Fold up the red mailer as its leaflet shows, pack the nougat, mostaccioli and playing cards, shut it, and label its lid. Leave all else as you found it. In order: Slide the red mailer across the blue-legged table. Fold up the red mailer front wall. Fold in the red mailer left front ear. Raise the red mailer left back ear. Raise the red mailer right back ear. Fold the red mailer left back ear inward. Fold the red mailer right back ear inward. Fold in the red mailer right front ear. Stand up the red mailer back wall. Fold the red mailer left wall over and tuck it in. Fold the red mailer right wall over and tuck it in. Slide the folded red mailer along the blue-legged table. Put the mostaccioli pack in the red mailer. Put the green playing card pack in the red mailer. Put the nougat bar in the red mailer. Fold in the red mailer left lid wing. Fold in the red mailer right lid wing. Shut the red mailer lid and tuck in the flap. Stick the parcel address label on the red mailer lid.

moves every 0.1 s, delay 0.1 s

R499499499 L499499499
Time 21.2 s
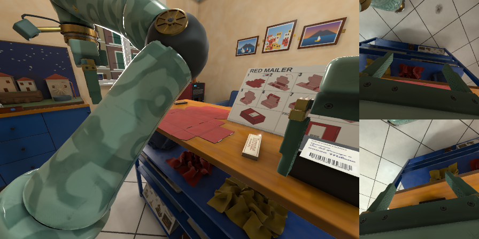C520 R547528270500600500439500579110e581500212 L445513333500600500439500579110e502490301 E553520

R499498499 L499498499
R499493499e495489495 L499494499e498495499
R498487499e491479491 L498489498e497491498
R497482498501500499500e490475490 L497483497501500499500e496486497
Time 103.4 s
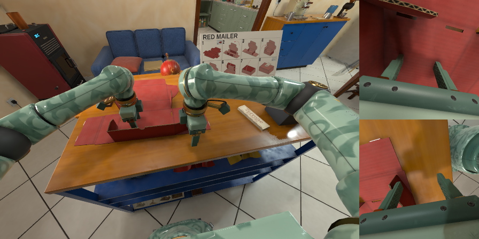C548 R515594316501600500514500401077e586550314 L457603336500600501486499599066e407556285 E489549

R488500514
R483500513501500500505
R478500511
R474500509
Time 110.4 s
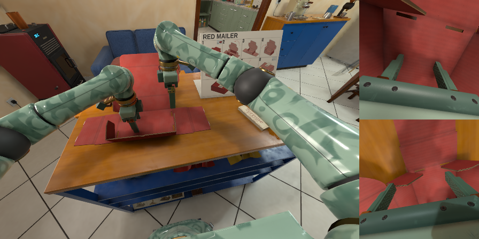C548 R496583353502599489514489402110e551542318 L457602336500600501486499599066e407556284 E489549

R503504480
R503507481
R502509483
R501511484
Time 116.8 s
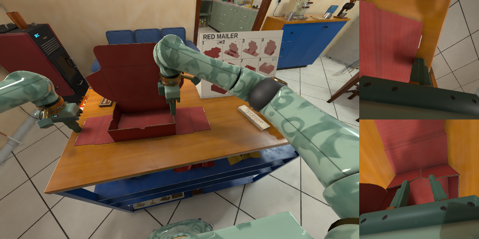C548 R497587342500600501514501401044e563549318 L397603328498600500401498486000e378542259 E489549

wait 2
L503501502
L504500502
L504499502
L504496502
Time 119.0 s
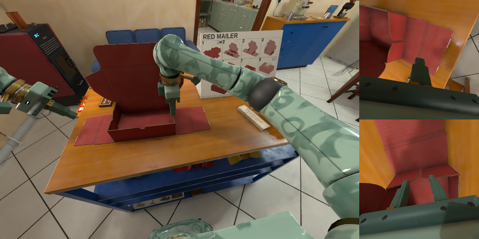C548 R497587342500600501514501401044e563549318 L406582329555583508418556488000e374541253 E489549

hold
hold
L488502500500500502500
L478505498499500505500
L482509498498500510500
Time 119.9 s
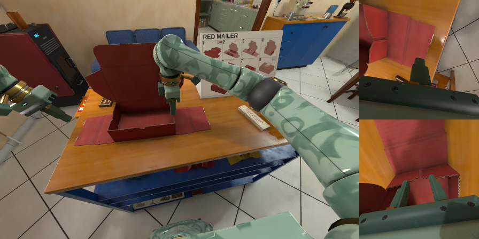C548 R497587342500600501514501401044e563549318 L398587328534594505407534486000e374540254 E489549

L491526500495500526500
L494526501498500516500
L498524501
L500515501
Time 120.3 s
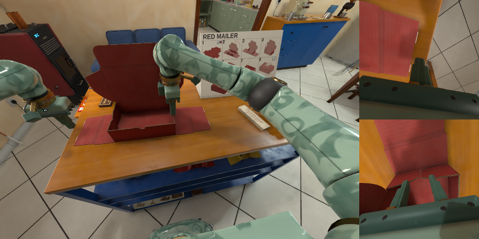C548 R497587342500600501514501401044e563549318 L394598328499600500401499485000e377540258 E489549

hold
hold
L500501500
L501504500499501500500
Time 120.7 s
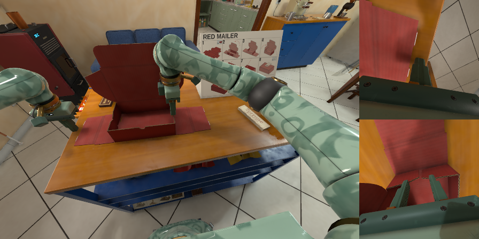C548 R497587342500600501514501401044e563549318 L394601328499600500401499485000e377542258 E489549

L503507500
L503507501
L502505501
L503504502
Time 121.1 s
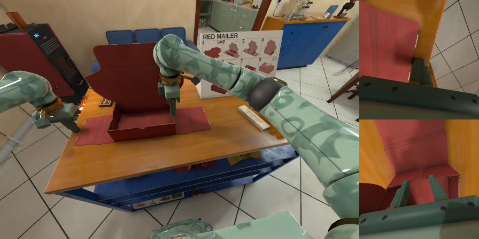C548 R497587342500600501514501401044e563549318 L395603328498600500401498486000e377543258 E489549

L504503502
L506503502499500500500
L508502502
L507502502
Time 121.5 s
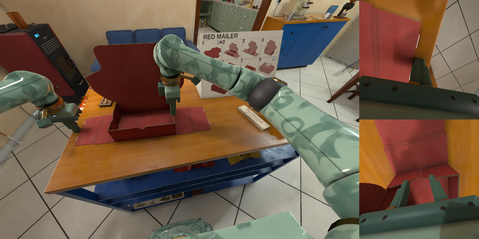C548 R497587342500600501514501401044e563549318 L396603328498600499401497486000e378543259 E489549

L504502502
L503502502
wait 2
L504501502
L505500502
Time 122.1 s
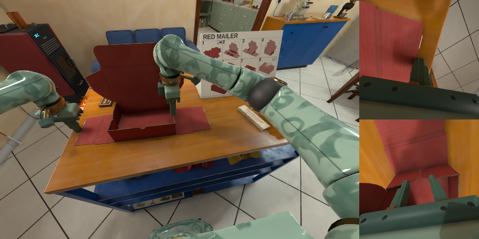C548 R497587342500600501514501401044e563549318 L397603328497600499401497486000e378543260 E489549

L505498502
L505496502
L505494502501500497500
L505494502501500494500
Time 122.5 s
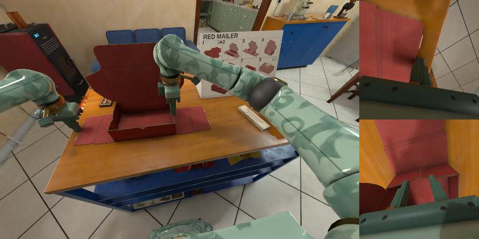C548 R497587342500600501514501401044e563549318 L397602328497600499401497486000e378542260 E489549

L505493502501500491500
L505493502502500489500
L504492503502500486500
L505491503502500484500
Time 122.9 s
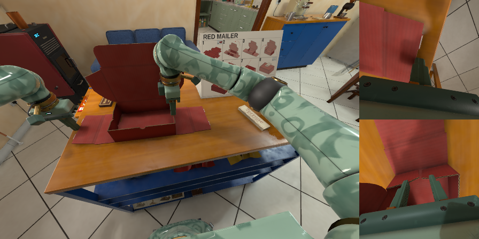C548 R497587342500600501514501401044e563549318 L398599328510599501401510486000e377542257 E489549

L506489503503500483500
L506487503503500483500
L508484503503500483500
L510481503503500484500
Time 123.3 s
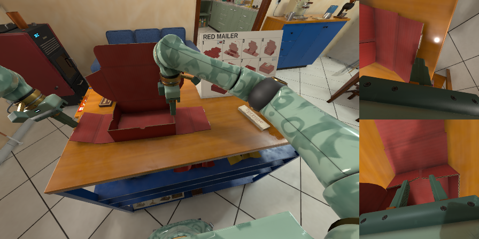C548 R497587342500600501514501401044e563549318 L399594328534594504407534487000e375543254 E489549

L512480504502500486500
L512481504502500488500
L514482504502500491500
L514484504501500494500
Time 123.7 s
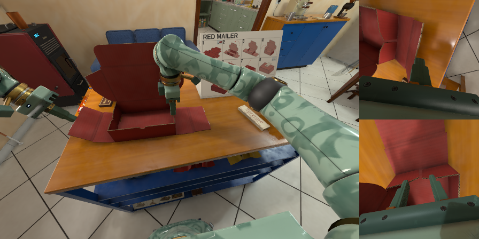C548 R497587342500600502514502401045e563549318 L404585329552585507415552488000e374543253 E489549

L510490503
L505497502500500498500
hold
hold
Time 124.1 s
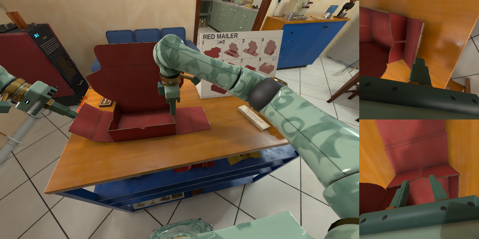C548 R497587343500600502514502401045e563549318 L407582329555583507418556488000e374542253 E489549

L508507503500500498500
L514514504500500497500
L516520504500500497500
L515523503
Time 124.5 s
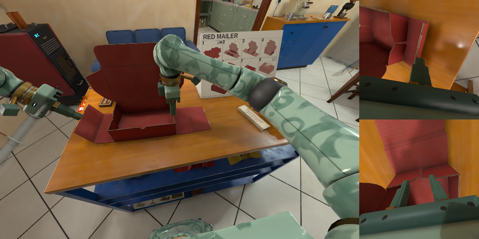C548 R497587342500600502514502401044e563549318 L410586330557582508419558489000e375544254 E489549

L511525503
L509522503
L509509502
L511495502
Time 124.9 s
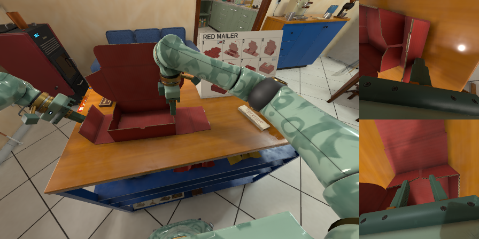C548 R497587342500600501514501401044e563549318 L414594330558581508420559488000e376548254 E489549

L512487503
L514484503500500500528
L512486503500500502500
L510491502499500504540
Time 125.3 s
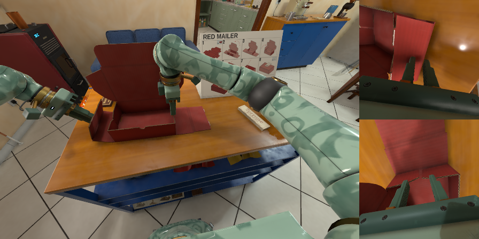C548 R497587343500600502514502401046e563549318 L419588331558581508420558488028e376546255 E489549

L509495502499500503533
L508498502500500502515
L511498503
L514496503
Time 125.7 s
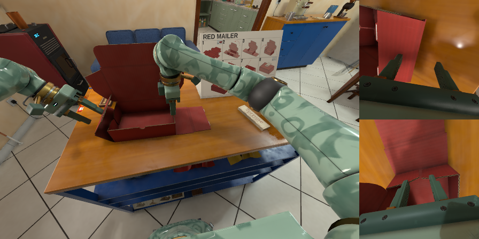C548 R497587342500600501514501401044e563549318 L423586331554584508417555488072e377545257 E489549

L511490503499501500500
L508484503e502489505
L513485503500500498500
L520491504501500496500
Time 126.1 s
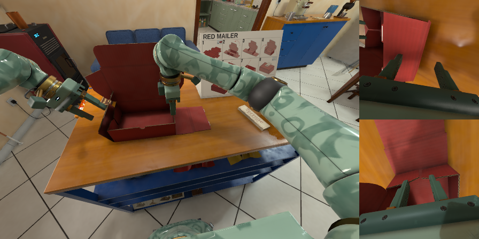C548 R497587342500600501514501401044e563549318 L428581332554584507417555488072e378542259 E489549

L525500505501500493500
L528508506501500491500
L526511505500500496500
L522512504500500503497
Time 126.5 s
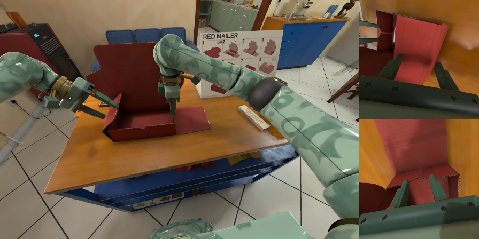C548 R497587342500600501514501401044e563549318 L439581334562578508423563489072e379544261 E489549

L514511503502498510500
L506510503505496514500
L502509503506495515500
L502509503506495516496
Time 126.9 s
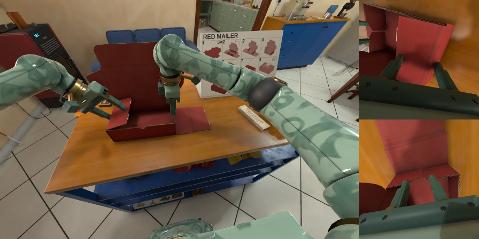C548 R497587343500600502514502401045e563549318 L444585335548586515414550488069e381543264 E489549

L501509504508495516500
L501511504509496514496
L500512504509496513500
R501512501 L501513504509497513492
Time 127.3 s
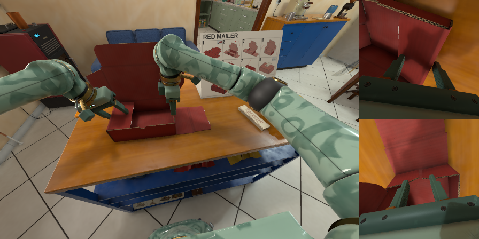C548 R497587343500600502514502401045e563549318 L443588336526592529406530487062e382540265 E489549

R501509501 L499513504506498512500
R501506501 L500513503502499509490
R502503500 L498513503500500508500
R501500500 L497513502501500509490
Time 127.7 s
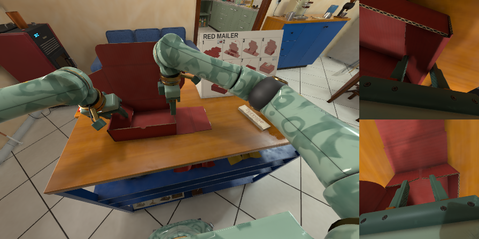C549 R497586342500600501514501401046e563549318 L442592336508592537402514486046e383539267 E489549

L494513502506499509487
R500501500 L492510502512499509490
L491507501514500508490
L492503501514500506473
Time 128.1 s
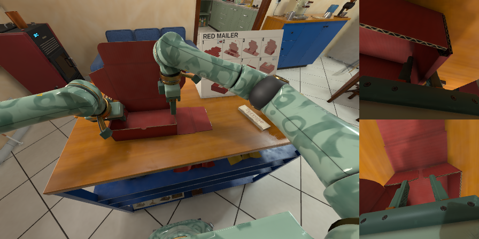C549 R497586342500600501514500401046e563548317 L440596337495587549401502486023e384541268 E489549

L493501500509500504500
L494501500
L495500501501499500500
L496498501
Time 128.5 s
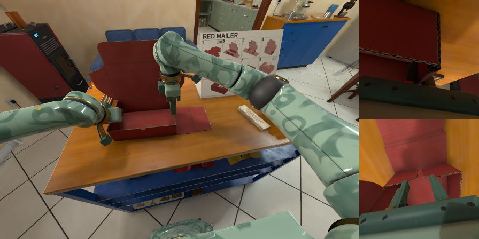C549 R497586342500600501514501401046e563548317 L438596337492581557401500487009e382543265 E489549

L497497501
hold
L499497500
hold
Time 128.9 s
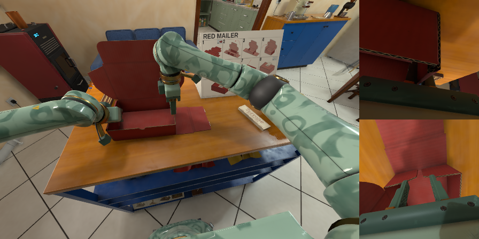C549 R497586342500600500514500401046e563548317 L437595337492581557401499487009e382543265 E489549

hold
hold
R500501500 L500502501501499499508
R500499500 L501506501
L501509500
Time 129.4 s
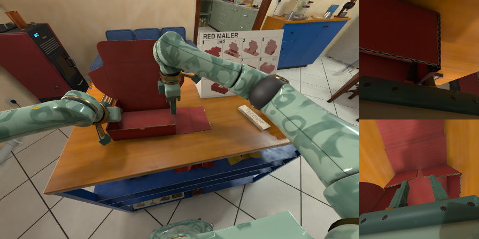C549 R497586342500600500514500401047e563548317 L437596337492581558401500487009e382543265 E489549

R500499499 L500512499500499500508
L500515499
L500514499
L500515500
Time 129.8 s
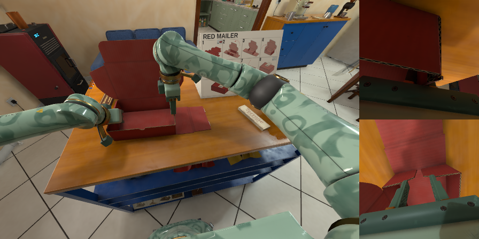C548 R497585342500600500514500401046e563547318 L437598337492581558401500486010e382545265 E489549

L500517500
L500517500501500501508e501505501
hold
hold
